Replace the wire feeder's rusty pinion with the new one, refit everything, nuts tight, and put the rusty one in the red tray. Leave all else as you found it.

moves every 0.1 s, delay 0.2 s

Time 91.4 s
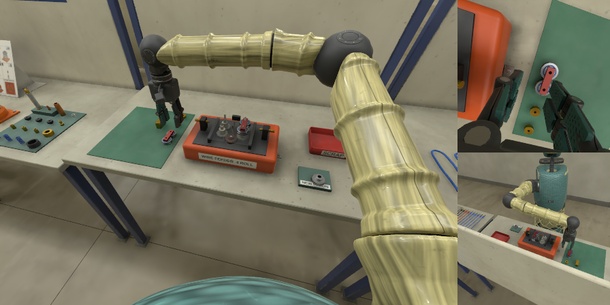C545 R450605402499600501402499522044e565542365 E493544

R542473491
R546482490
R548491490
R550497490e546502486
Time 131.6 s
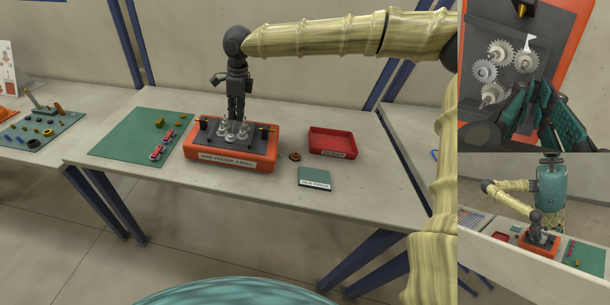C545 R506601401500600500522500598011e612527346 E493544

hold
hold
R499500499500500500510
hold
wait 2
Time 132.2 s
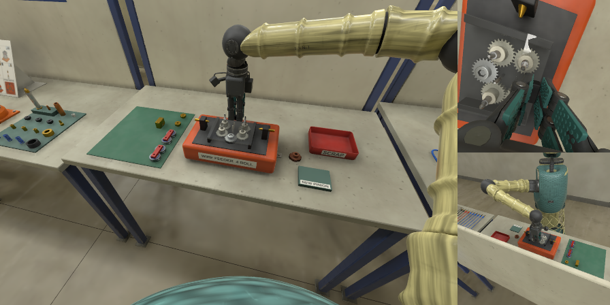C545 R506601401500600500522500598021e612527346 E493544

R500497500
R500491500
R500484500
R500479500
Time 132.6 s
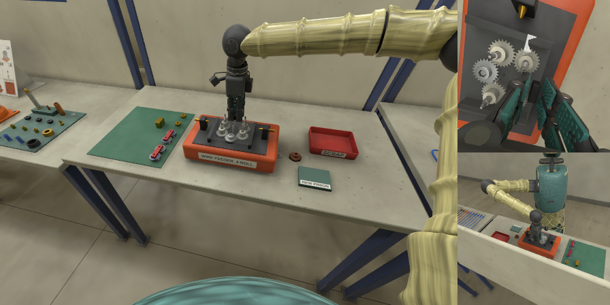C545 R506601401500600500522500598022e612527346 E493544

R493477498500495500500
R481477495500486500500
R468483491499479500530
R456492488499477500500
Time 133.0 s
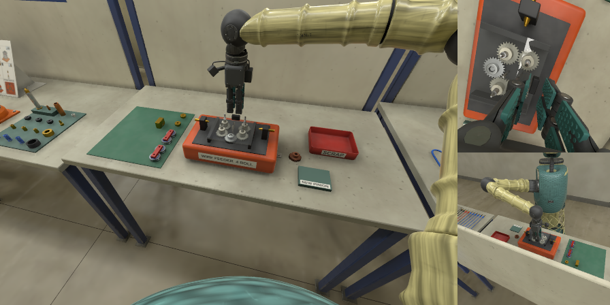C545 R504592401500600500516500599022e611524345 E493544

R450498486500477500500
R449500485500477500500
R449500485500477500500
R449501485500477500500
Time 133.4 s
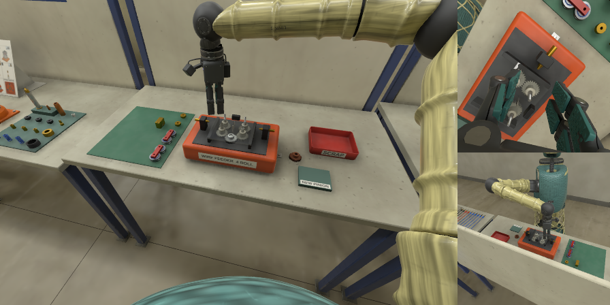C545 R486588395500600500482500598052e599522350 E493544

R450506486500477501500
R452513486500477501500e463512514
R455521487500477501500e463517515
R457528488501477500500e464519514
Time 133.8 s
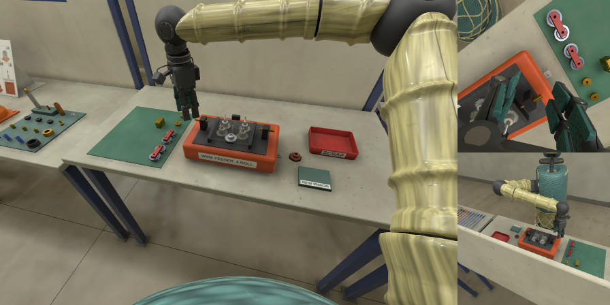C545 R464590389500600499450501586052e582522356 E493544

R459532488501477501500e465520512
R460533488500477501500
R465532490500477500500
R472532492500477500500
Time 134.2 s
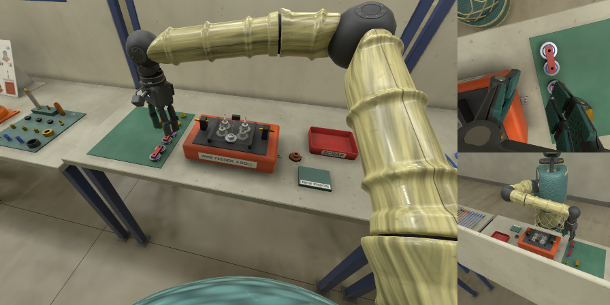C545 R446602384500600500423500564052e566530362 E493544

R482527495500477501500
R493519498500477501500
R499511499500482501500
hold
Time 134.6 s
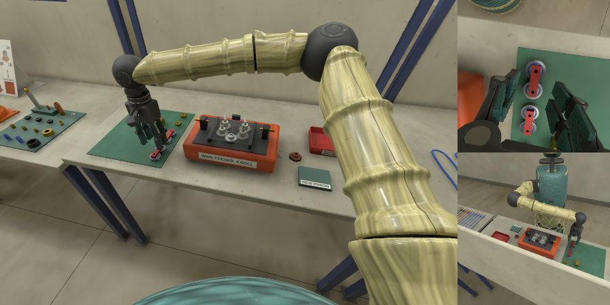C545 R435615381500600499406500534052e554539365 E493544

R500500499501498500500
hold
hold
R500506500
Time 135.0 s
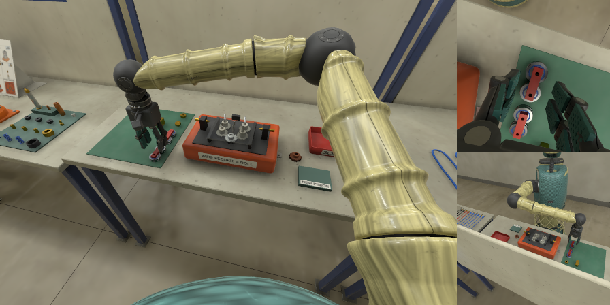C545 R435617381500600500402500522052e554541366 E493544

R500512500
R500516500
R500517500
R500514500
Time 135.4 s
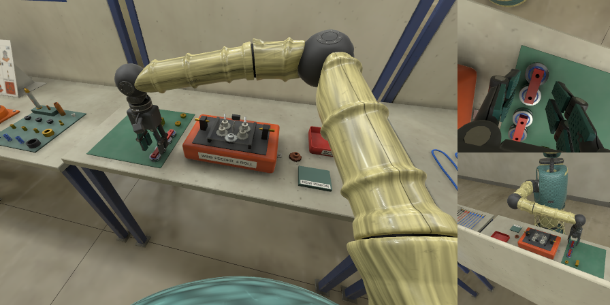C545 R435620381500600500402500522052e554542366 E493544

R500510500
R500505500
hold
hold
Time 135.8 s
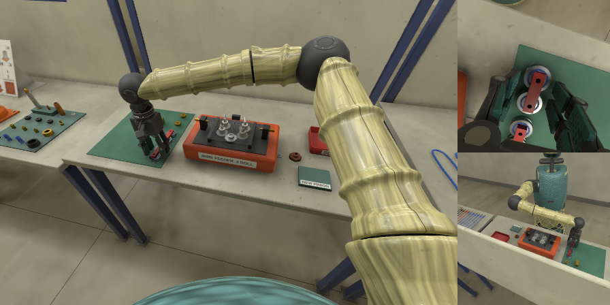C545 R435626381500600500402500522052e553546367 E493544

R500500499500500500479
hold
R499500500
hold
R500495500
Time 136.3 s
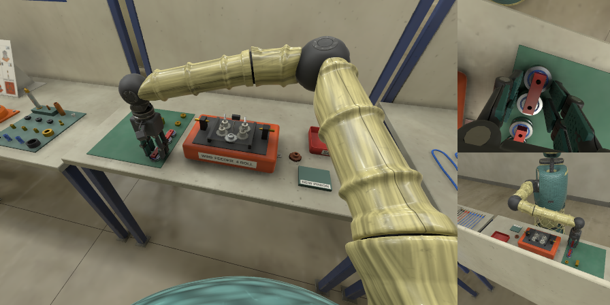C545 R435626381500600500402500522040e553546367 E493544

R500486500
R502475500
R506467500
R514464501
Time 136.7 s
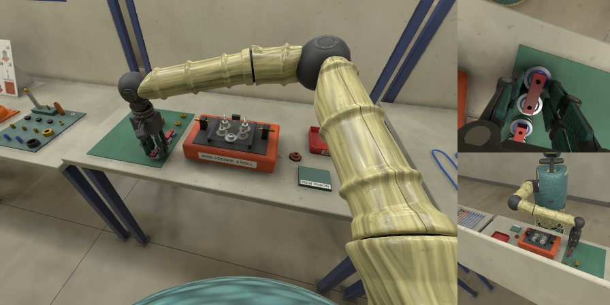C545 R435623381500600500402500522039e553545367 E493544

R525463502
R532462503
R535462504
R536464504
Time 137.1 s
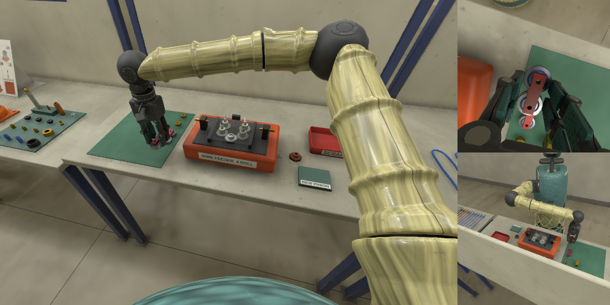C545 R442609381500600501402500522039e560537364 E493544

R537466504
R541471504
R546479504e542497490
R550488505
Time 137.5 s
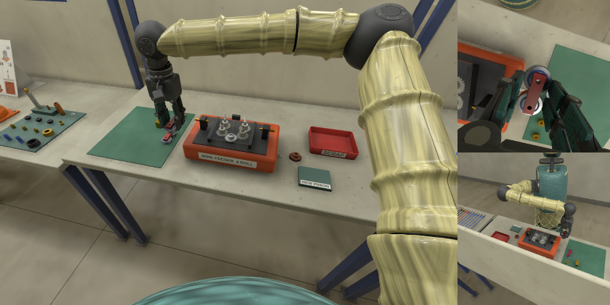C545 R457594383500600501402499522039e576530360 E493544

R551496505499501500500
R551499505
R551500505
R551501505
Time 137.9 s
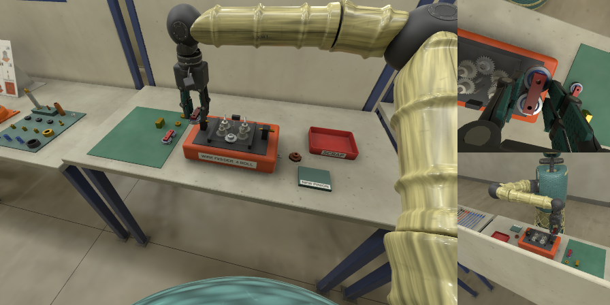C545 R477588385499600500403499522039e595530355 E493544

R551501505
R547501505
R541502504e531510485
R529505502e522511490
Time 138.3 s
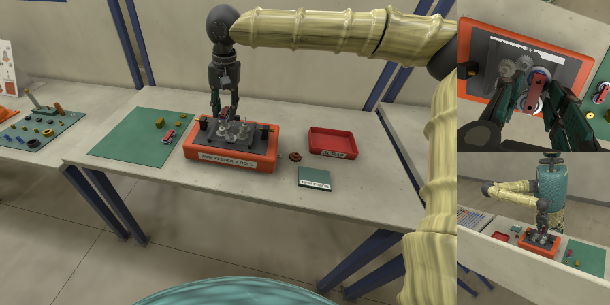C545 R500588387499600500403499523039e614533348 E493544

R514508501
R504507500500500499500
hold
hold
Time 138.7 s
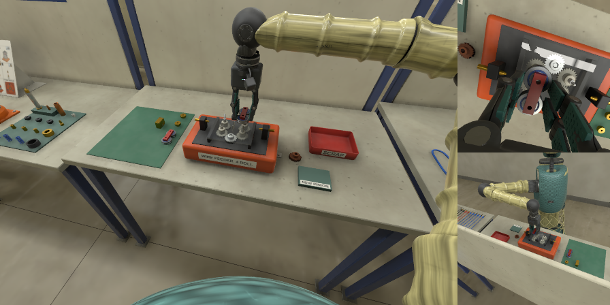C545 R512591389499600500403499523039e624537343 E493544

hold
hold
hold
hold
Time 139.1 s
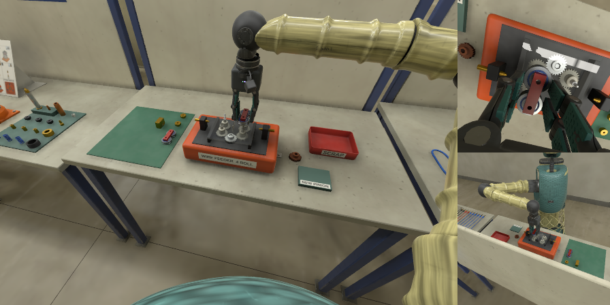C545 R513592389500600500403500523039e624537343 E493544

R499500499
R499502499
R499504499
R500504500
R500504500
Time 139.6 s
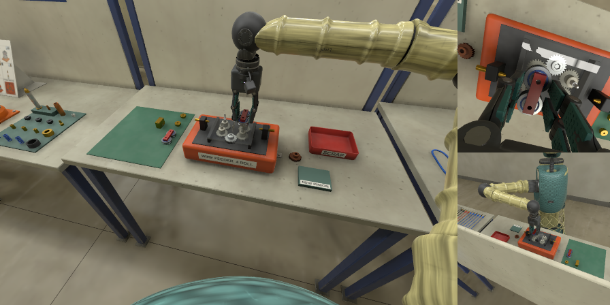C545 R513592388500600500403500523039e624537344 E493544

R500504500
R499505499
R499505499
R500504500
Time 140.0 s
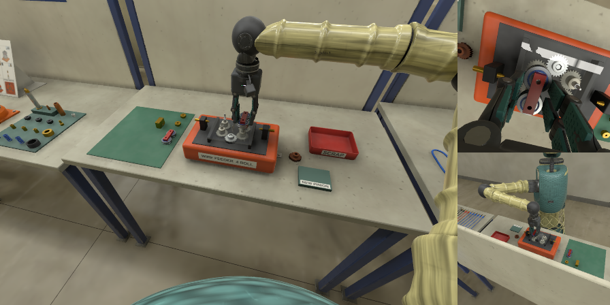C545 R513595389500600500403500523039e625538344 E493544

R500504500
R500504499
R499504499
R499504500
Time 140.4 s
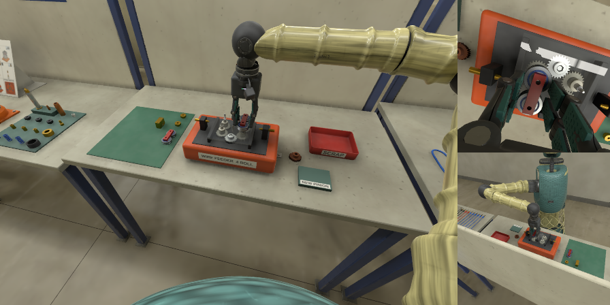C545 R513597388500600500403500523039e625539344 E493544

R499504500
R499504500
R499504499
R499505499
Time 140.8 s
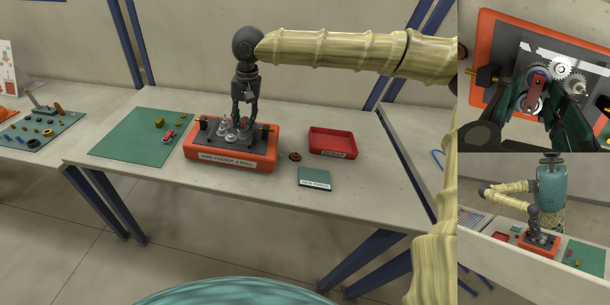C545 R513599389500600500403500523039e625540344 E493544

hold
R500501500
hold
hold
R499499500
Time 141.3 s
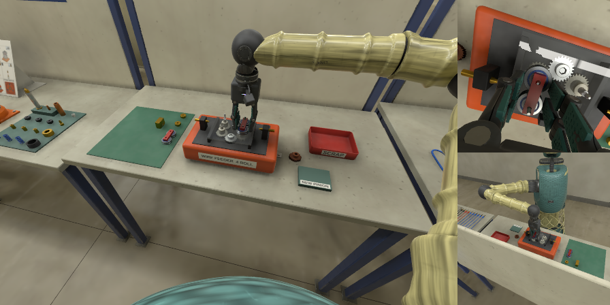C545 R513601389500600500403500523039e625541345 E493544

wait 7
R499500500500500500510
R499500500500500500504
R500499499
R499494500
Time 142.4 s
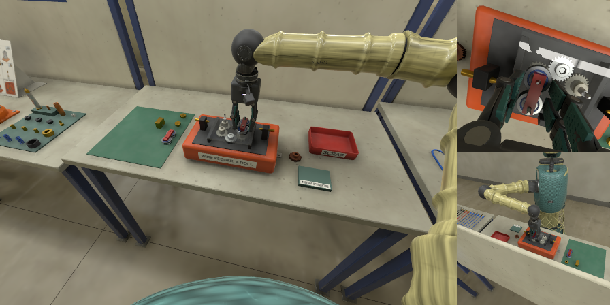C545 R513601389500600500403500523046e625541345 E493544

R500489500
R499482499
R496478500
R486477503
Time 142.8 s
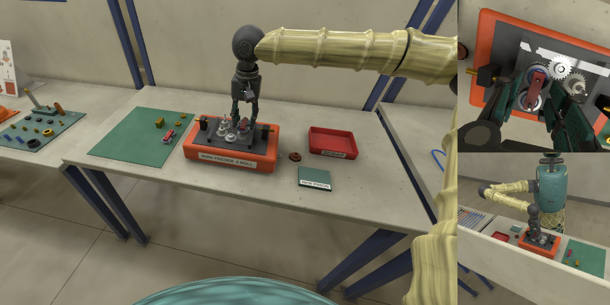C545 R513598388500600500403500523044e625540344 E493544

R474481506500500500508
R460489509
R451496510
R448499510e453497522
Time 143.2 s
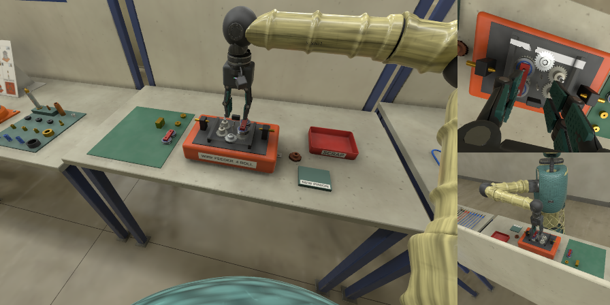C545 R505589390500600500403500523051e619535346 E493544

R448499511
R448500511
R447502511
R448508511
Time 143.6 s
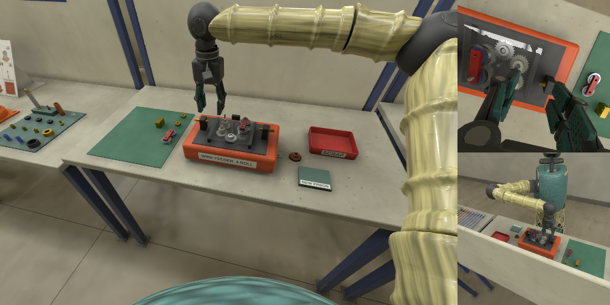C545 R480588395500600499403500523052e594532356 E493544

R451515510
R455524510
R459531509
R461535508
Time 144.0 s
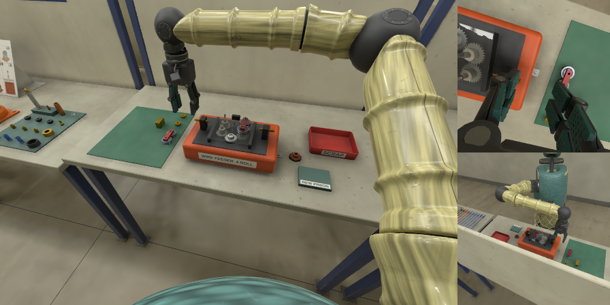C545 R461593399500600499403501523052e578532361 E493544

R463537508
R470535507
R479532504
R490524502
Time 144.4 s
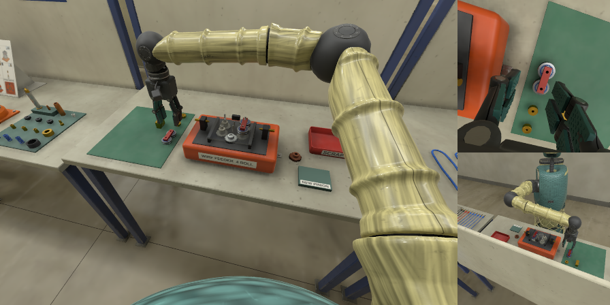C545 R445608403501600499403501522052e560540365 E493544

R497516501
R500507500
hold
hold
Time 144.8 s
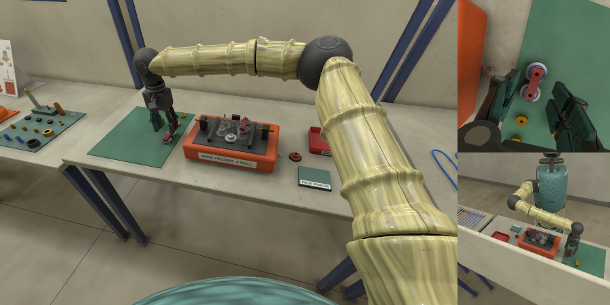C545 R440617403500600500403500523052e554545367 E493544

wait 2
R500505500
R500511500
R500516500
R499517500
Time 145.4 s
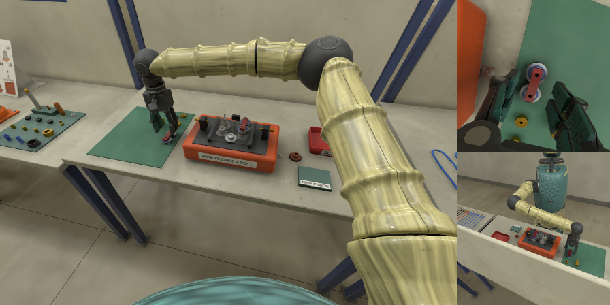C545 R441618403500600500403500523052e555546367 E493544

R499514500
R500509500
R500505500
hold
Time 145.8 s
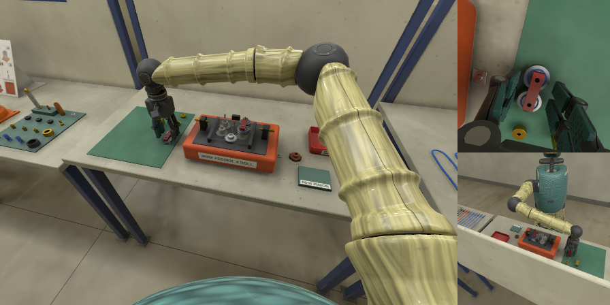C545 R440624404500600500403500523052e554549368 E493544

R500501499
R500500499500499500479
hold
R500500500
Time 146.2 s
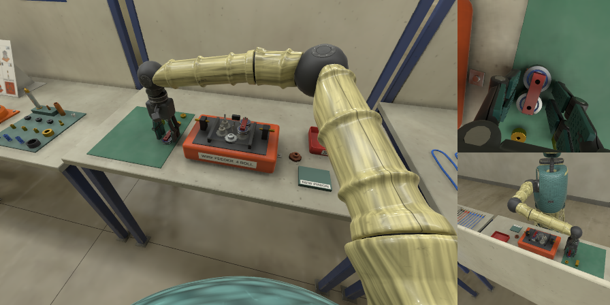C545 R440626404500600500403500523052e554550368 E493544

hold
R500499500
R500490500
R500480500
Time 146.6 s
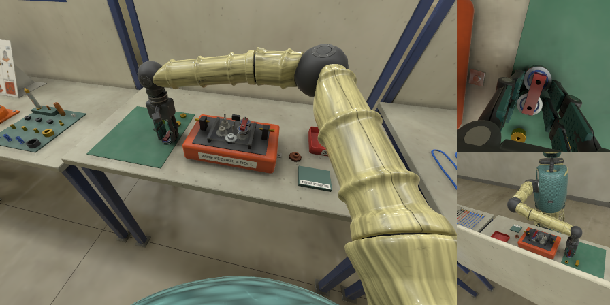C545 R441626404500600500402500522039e554550368 E493544

R503471499
R509465498
R519462496
R528461494
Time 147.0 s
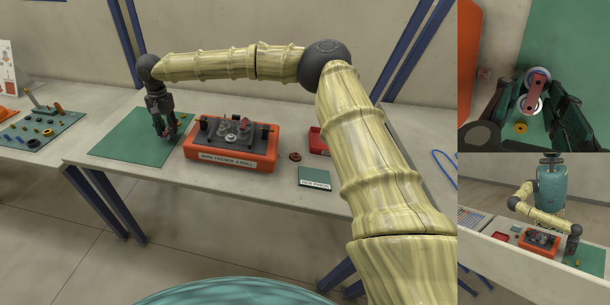C545 R441619403500600500402500522039e555546367 E493544

R533461493
R534461493
R536464492e535486491
R539468492
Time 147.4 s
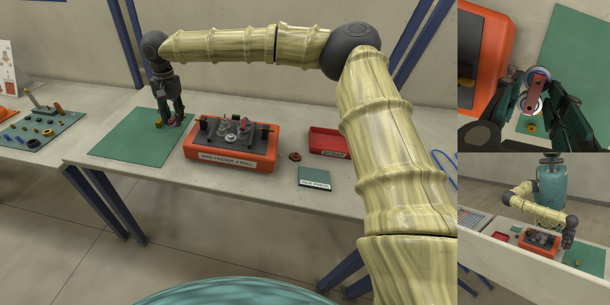C545 R452603401499600500402499522039e567537364 E493544

R544477492
R547485491
R549494490
R549499490
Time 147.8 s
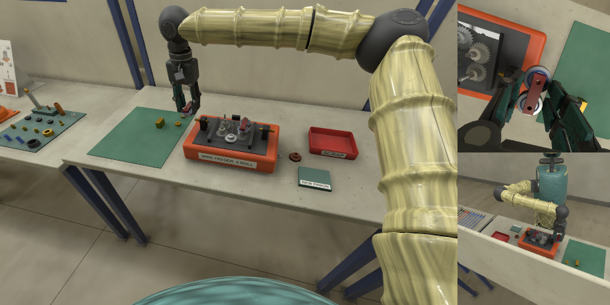C545 R469590398499600500402499522039e583532360 E493544

R544502491
R536504492
R522507495500501499500
R509509498
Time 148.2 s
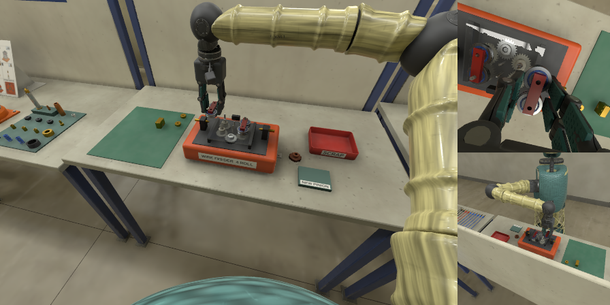C545 R489589394499600500402499522039e603532353 E493544

R501506499
R500502500
hold
hold
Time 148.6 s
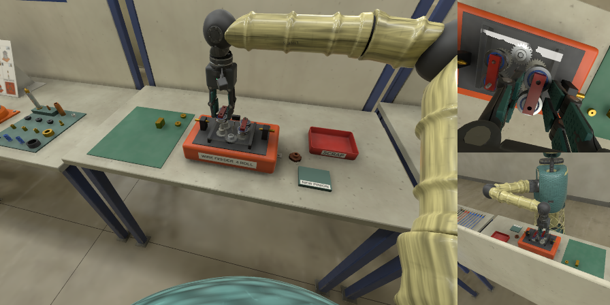C545 R495592392500600500403500522039e608534351 E493544

hold
hold
hold
R500501499
R500503499
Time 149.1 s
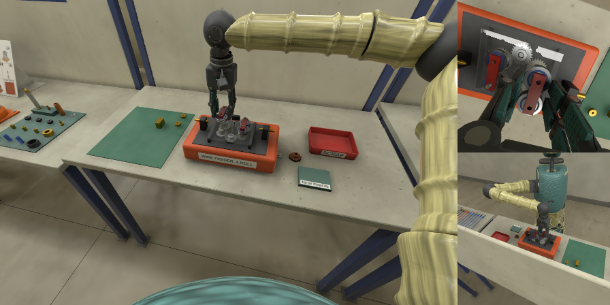C545 R495592393500600500403500523039e608534351 E493544

R500504500
R500504500
R500504499
R500504499
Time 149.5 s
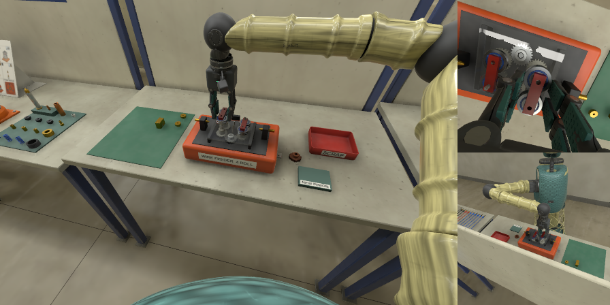C545 R495594393500600500403500523039e608534352 E493544

R499504500
R499504500
R499504499
R500504499
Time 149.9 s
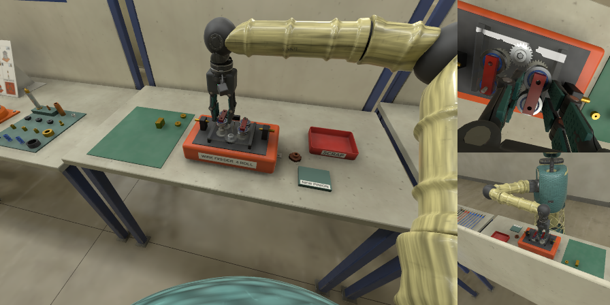C545 R495596393500600500403500523039e608535352 E493544

R500505500
R500505500
R500504499
R499504499
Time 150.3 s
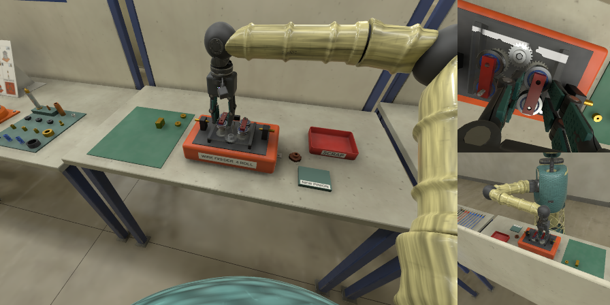C545 R495598393500600500403500523039e609536352 E493544

R499505500
R500505500
R500504500
R500502500
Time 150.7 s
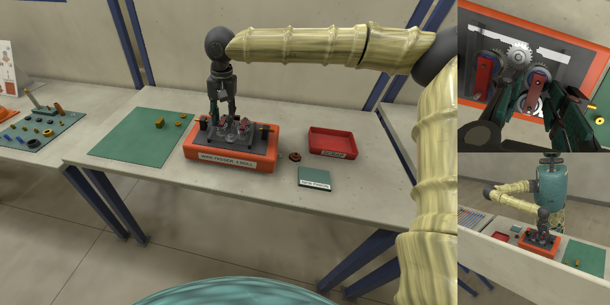C545 R495601393500600500403500522039e609537352 E493544

hold
hold
R500499500
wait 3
R499500500500500500510
R499500500500500500504
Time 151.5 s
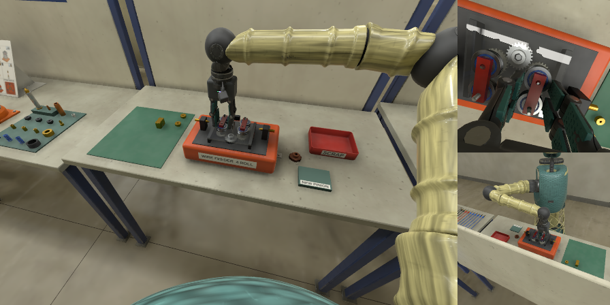C545 R495601393500600500403500523039e609537353 E493544

R499498500
R501494499
R500487499
R499481499
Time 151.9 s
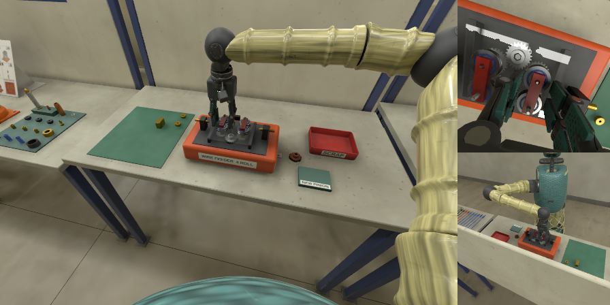C545 R495601393500600500403500523043e609537353 E493544

R495477501
R486477506
R474482511500500500503
R461491515
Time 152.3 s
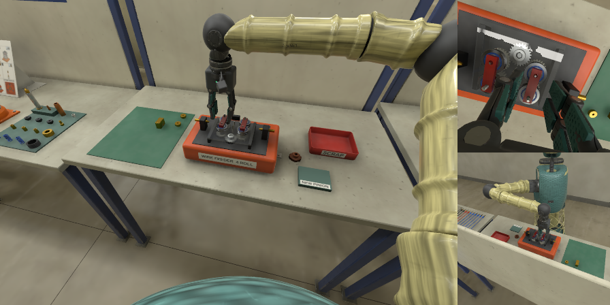C545 R494592393500600500403500523044e608534352 E493544

R454497518
R452501520500500500500
R453504520
R453508519
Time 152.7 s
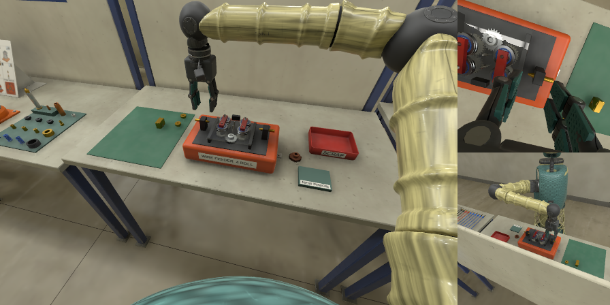C545 R477589400500600500403500523046e593531357 E493544

R454513519
R455518518
R457521518
R457522518
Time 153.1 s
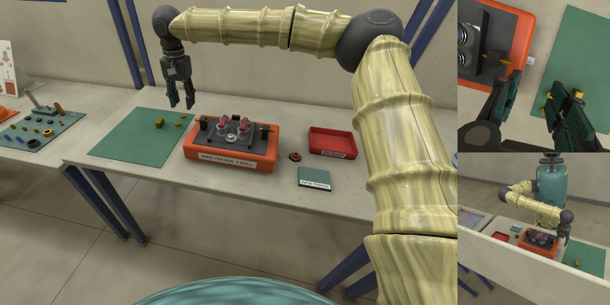C545 R457593408500600499403501523047e571533362 E493544

R456522518
R456522518
R460522516
R468523513
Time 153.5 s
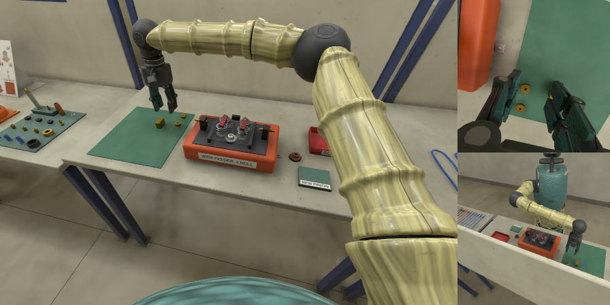C545 R438602416500600499403501523046e550539365 E493544

R478523509
R489519505
R497513502
hold
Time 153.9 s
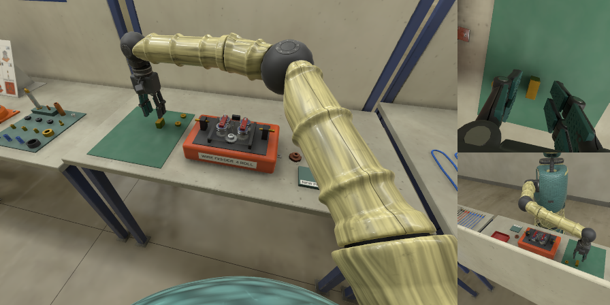C545 R426612421500600499403500523047e533548365 E493544

hold
hold
hold
R500505500500500500488
R500511500
